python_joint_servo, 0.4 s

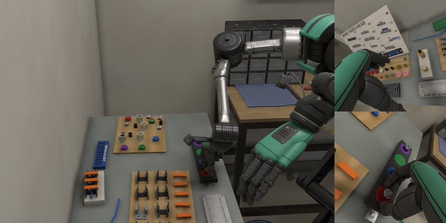R joints 90 39 -112 99 -105 102 -9, 423 -239 36, 1 0 -100, -31 -95 0, 29, tips 15 25 124, 24 69 126, 6 69 125, -10 40 66, -21 39 59. L joints 66 34 -32 101 42 -103 34, 564 192 321, 0 0 -100, -100 0 0, 96, tips 15 12 123, 21 -106 124, 4 -106 125, -13 -107 122, -28 -104 102. Torso joints 284. Base. Camera 1029 693 827, -39 -79 -47, -90 44 0
right.servo_j([1.567, 0.685, -1.963, 1.727, -1.828, 1.774, -0.152])
right.gripper.move(0.029)
right.move_thumb(0.015, 0.025, 0.124)
right.move_index(0.024, 0.069, 0.126)
right.move_middle(0.006, 0.069, 0.125)
right.move_ring(-0.010, 0.040, 0.066)
right.move_little(-0.021, 0.039, 0.059)
left.servo_j([1.157, 0.591, -0.562, 1.764, 0.733, -1.797, 0.590])
left.gripper.move(0.096)
left.move_thumb(0.015, 0.012, 0.123)
left.move_index(0.021, -0.106, 0.124)
left.move_middle(0.004, -0.106, 0.125)
left.move_ring(-0.013, -0.107, 0.122)
left.move_little(-0.028, -0.104, 0.102)
torso.move(0.284)
base.move(0.000, 0.000, 0.000)

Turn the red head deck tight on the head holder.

right.servo_j([1.711, 0.854, -2.190, 2.085, -2.340, 1.510, -0.740])
right.move_thumb(0.014, 0.025, 0.124)
right.move_middle(0.006, 0.068, 0.125)
right.move_ring(-0.010, 0.040, 0.065)
right.move_little(-0.022, 0.040, 0.058)
left.servo_j([1.156, 0.592, -0.562, 1.764, 0.732, -1.796, 0.590])
